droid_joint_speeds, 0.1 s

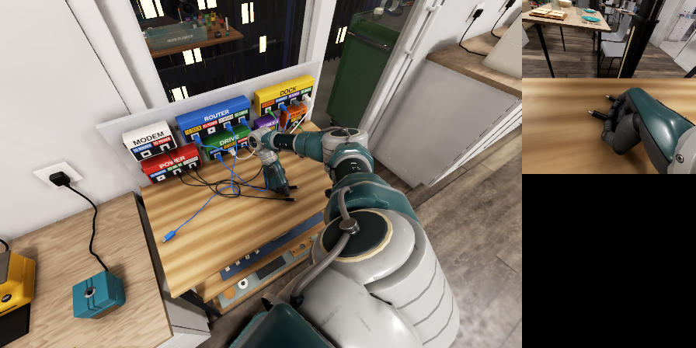R joints 44 57 -67 60 -93 106 52, 349 -456 -3, -30 -32 -90, -73 68 0, 0, tips 18 37 106, 19 55 108, 7 44 64, -10 41 57, -21 40 52. Torso joints 756. Base. Head -46 52. Camera 105 -59 671, 43 -44 -79, -72 -70 0

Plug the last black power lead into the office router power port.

[0.00, 0.19, 0.15, 0.19, 0.30, 0.12, 0.33, 0.99, 0.000, 0.000, 0.000, 0.000, 0.000, 0.000, 0.000, 0.000, 0.000, 0.000, 0.000, 0.000, 0.000, 0.000, 0.000, 0.001, 0.000, 0.000, 0.00, 0.00, 0.00]
